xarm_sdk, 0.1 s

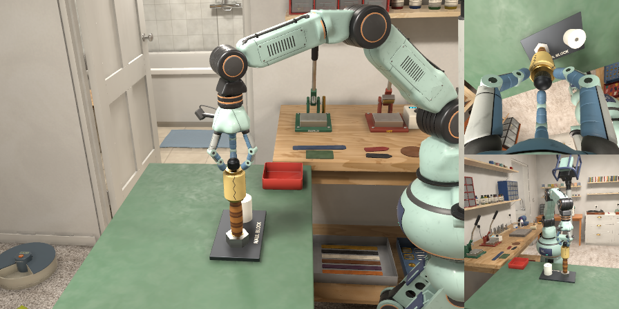R 468 355 242, 0 0 -100, -64 -77 0, 44, tips 0 -30 146, 26 15 147, -26 15 146. Base. Camera 51 1406 765, 34 -85 -41, -94 -35 -5
arm.set_servo_cartesian([468.3, 354.5, 241.6, 179.9, -0.2, -39.6])
arm.set_gripper_position(266)
arm.move_thumb(0.0, -30.2, 146.5)
arm.move_index(26.5, 15.1, 146.6)
arm.move_middle(-26.0, 14.9, 146.2)
base.move(0.0, 0.0, 0.0)

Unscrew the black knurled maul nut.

arm.set_servo_cartesian([468.1, 354.5, 241.7, 180.0, -0.3, -39.4])
arm.set_gripper_position(257)
arm.move_thumb(0.0, -27.6, 146.5)
arm.move_index(24.4, 14.1, 146.7)
arm.move_middle(-24.1, 13.9, 146.2)
base.move(0.0, -0.1, 0.0)
